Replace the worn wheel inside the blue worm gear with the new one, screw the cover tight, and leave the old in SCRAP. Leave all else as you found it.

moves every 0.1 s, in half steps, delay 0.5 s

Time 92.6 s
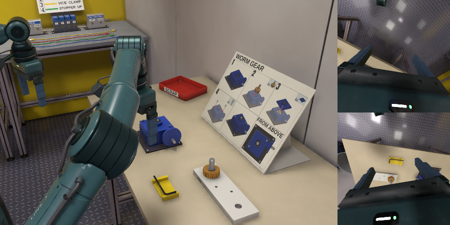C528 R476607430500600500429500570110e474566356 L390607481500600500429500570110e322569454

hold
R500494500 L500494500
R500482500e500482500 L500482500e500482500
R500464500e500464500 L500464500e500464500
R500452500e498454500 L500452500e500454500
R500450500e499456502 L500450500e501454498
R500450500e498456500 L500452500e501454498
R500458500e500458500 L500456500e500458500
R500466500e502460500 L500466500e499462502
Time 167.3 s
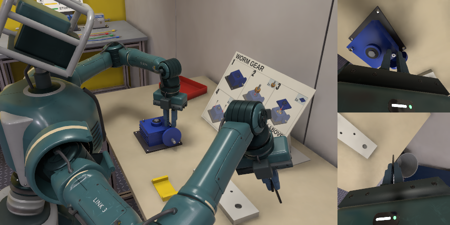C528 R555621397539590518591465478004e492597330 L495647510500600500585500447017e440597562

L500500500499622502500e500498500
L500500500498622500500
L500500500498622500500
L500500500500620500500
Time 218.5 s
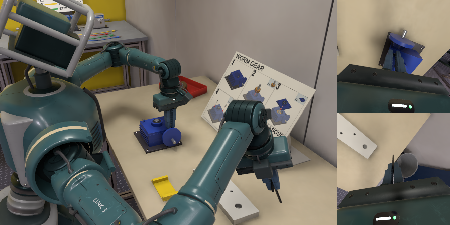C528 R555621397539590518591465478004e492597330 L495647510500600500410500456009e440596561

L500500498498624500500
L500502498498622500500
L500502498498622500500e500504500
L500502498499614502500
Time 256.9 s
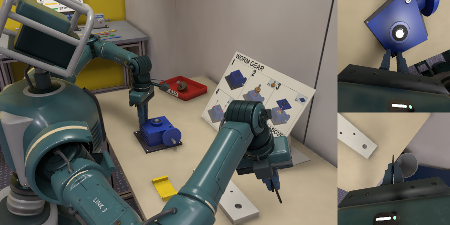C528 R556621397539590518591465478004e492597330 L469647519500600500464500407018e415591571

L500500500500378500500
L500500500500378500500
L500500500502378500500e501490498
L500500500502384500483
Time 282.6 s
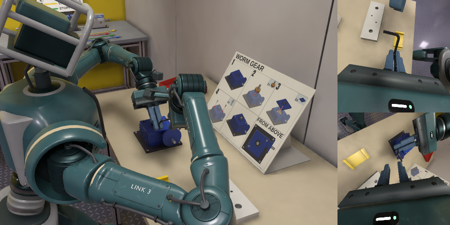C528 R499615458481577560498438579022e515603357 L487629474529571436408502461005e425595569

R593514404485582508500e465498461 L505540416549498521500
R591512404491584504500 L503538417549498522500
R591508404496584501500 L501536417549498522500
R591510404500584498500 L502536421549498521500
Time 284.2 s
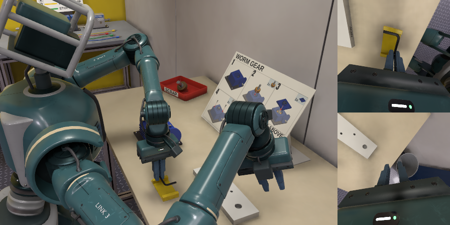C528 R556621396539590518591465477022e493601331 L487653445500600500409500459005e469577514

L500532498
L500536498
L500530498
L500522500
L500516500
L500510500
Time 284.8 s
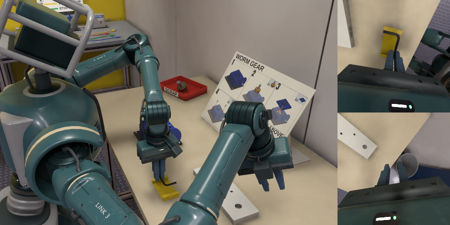C528 R556621397539590518591465477022e494601331 L487654445500600500409500459005e470577514

hold
hold
L500504500500500500519
hold
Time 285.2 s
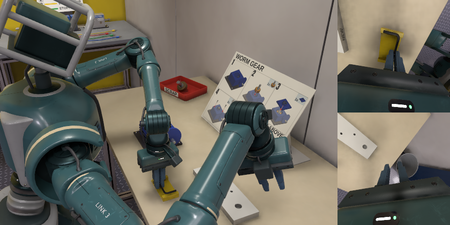C528 R556621397539590518591465477022e494601331 L487661444500600500409500459005e471580513

hold
hold
hold
hold
hold
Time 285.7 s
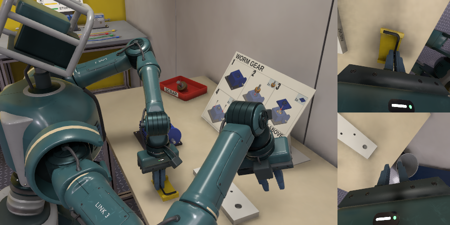C528 R556621397539590518591465477022e494601331 L487662444500600500409500459005e471580513

hold
L500470500
L500440500
L499426504
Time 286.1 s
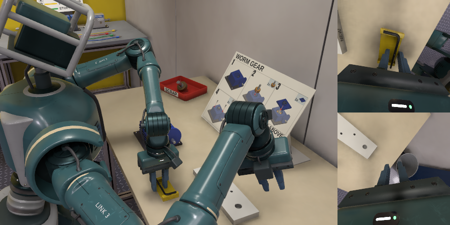C528 R556621397539590518591465477022e494601331 L487662444500600500409500459024e471581513

L495430512500500500526
L488434526
L480440542
L474444558
L469448572
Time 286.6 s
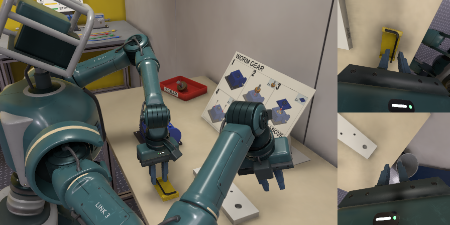C528 R556621397539590518591465477022e494601331 L487656444500600500409500459024e470578513

L466450577500500502500
L468454570
L480470544
L492490517
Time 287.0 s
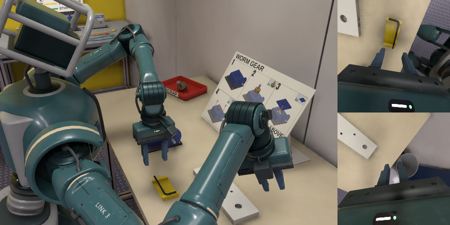C528 R556621397539590518591465477022e494601331 L484640451501600500409501459050e465571520

hold
hold
hold
hold
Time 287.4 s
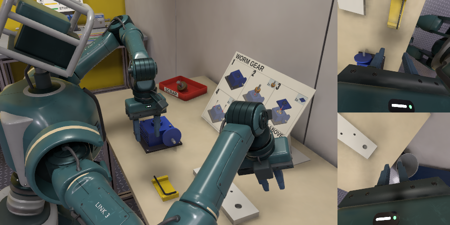C528 R556621397539590518591465478022e494601331 L478630466501600500409500459050e454567536

hold
hold
hold
hold
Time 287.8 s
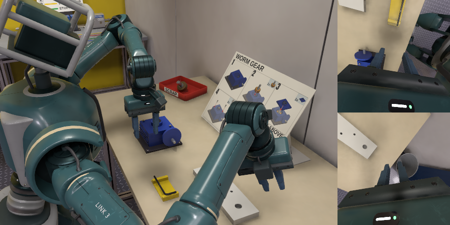C528 R556621397539590518591465477022e494601331 L477630467500600500409500459050e453567538

hold
hold
hold
hold
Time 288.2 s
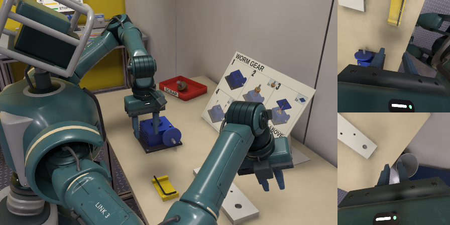C528 R556621397539590518591465477022e494601331 L477630467500600500409500459050e453567538

hold
hold
hold
hold
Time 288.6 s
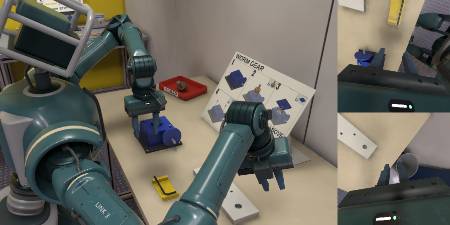C528 R556621397539590518591465477022e494601331 L477630467500600500409500459050e453567538

done
